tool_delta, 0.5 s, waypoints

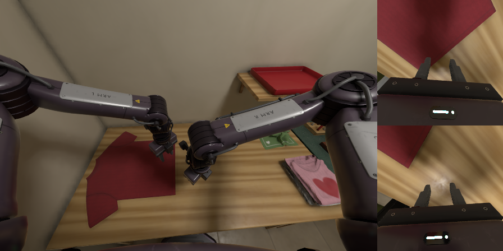R 37 519 223, -1 99 14, 69 -10 72, 43. L -103 519 315, 0 100 0, 69 0 72, 43. Base. Head 0 45. Camera 644, 0 71 70, 100 0 0

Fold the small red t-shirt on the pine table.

R537467515503493537500 L538536514500500537500 B500500500
